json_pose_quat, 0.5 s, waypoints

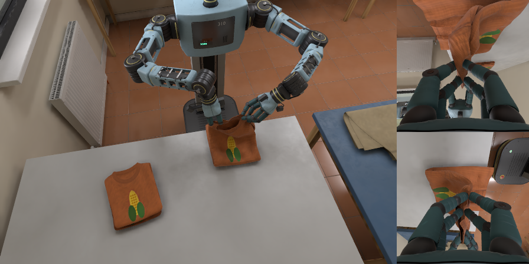R 535 -67 958, 8 17 -98, -100 1 -8, 0, tips 19 2 130, 19 17 130, -19 9 132, -19 -6 132. L 537 62 958, 5 -74 -67, 100 2 6, 0, tips 19 5 132, 19 -11 132, -19 -6 133, -19 9 132. Base. Camera 1074 -167 1753, -53 2 -84, 15 99 -6
{"right": {"position": [0.535, -0.067, 0.958], "rotation": [0.090, -0.703, 0.704, 0.031], "gripper": 0.000, "thumb": [0.019, 0.002, 0.130], "index": [0.019, 0.017, 0.130], "middle": [-0.019, 0.009, 0.132], "ring": [-0.019, -0.006, 0.132]}, "left": {"position": [0.537, 0.062, 0.958], "rotation": [0.308, 0.647, 0.645, -0.265], "gripper": 0.000, "thumb": [0.019, 0.005, 0.132], "index": [0.019, -0.011, 0.132], "middle": [-0.019, -0.006, 0.133], "ring": [-0.019, 0.009, 0.132]}, "base": [0.000, 0.000, 0.000]}

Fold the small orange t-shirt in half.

{"right": {"position": [0.523, -0.067, 0.938], "rotation": [0.136, -0.709, 0.692, -0.016], "thumb": [0.019, 0.025, 0.113], "index": [0.019, -0.020, 0.107], "middle": [-0.019, -0.033, 0.099], "ring": [-0.019, 0.034, 0.099]}, "left": {"position": [0.525, 0.061, 0.937], "rotation": [0.319, 0.699, 0.595, -0.236], "thumb": [0.019, -0.024, 0.112], "index": [0.019, 0.032, 0.099], "middle": [-0.019, 0.036, 0.098], "ring": [-0.019, -0.031, 0.100]}}
